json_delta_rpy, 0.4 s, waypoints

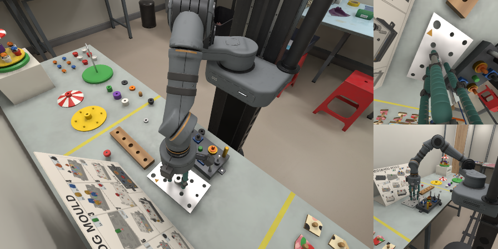R 504 110 33, 0 1 -100, -26 -97 -1, 46. Base. Camera 694 293 657, -48 -41 -78, -67 74 3

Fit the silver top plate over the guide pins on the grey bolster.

{"arm": {"position": {"x": 0.3, "y": -0.7, "z": -2.2}, "rotation": {"roll": 0.1, "pitch": -0.1, "yaw": 0.0}, "grip": 0.05}}
